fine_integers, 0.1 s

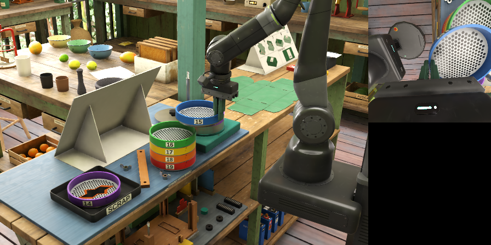R 357 33 200, 0 0 -100, 100 -7 0, 4. Camera -261 1218 796, 49 -77 -42, -84 -54 0
35717,3286,19951,-22935,-21445,-34,432

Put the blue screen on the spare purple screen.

33865,-1300,20749,-22965,-21474,40,2
